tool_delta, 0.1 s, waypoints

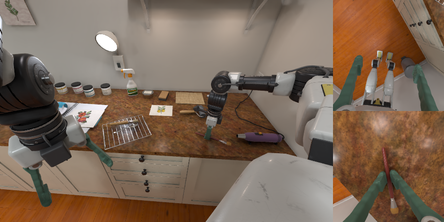R 234 583 537, 0 100 0, 41 0 91, 9. L -211 332 171, 0 100 0, 75 0 66, 124. Camera 596, 0 60 80, 100 0 0

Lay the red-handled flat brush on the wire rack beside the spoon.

R500500498500501500500 L501501500
